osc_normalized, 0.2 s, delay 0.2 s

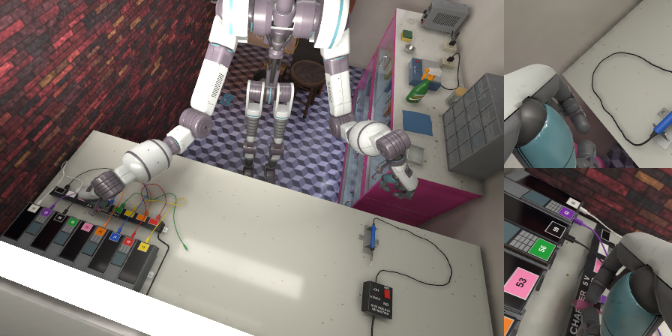R 707 -722 73, 10 -6 -99, -33 -94 2, 0, tips 24 44 133, 27 71 136, 9 55 80. L 621 483 200, 0 1 -100, -50 -87 -1, 3, tips 24 -41 133, 27 -75 135, 9 -55 93. Base. Camera 1072 -109 1102, -50 2 -86, -4 100 5

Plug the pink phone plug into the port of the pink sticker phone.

[0.062, -0.017, -0.016, -0.006, 0.000, -0.004, 1.00, 0.000, 0.000, 0.000, 0.000, 0.000, 0.000, 0.000, 0.000, 0.000, 0.000, 0.000, 0.000, 0.000, 0.000, 0.000, 0.96, 0.000, 0.000, 0.000, 0.000, 0.000, 0.000, 0.000, 0.000, 0.000, 0.000, 0.000, 0.000]
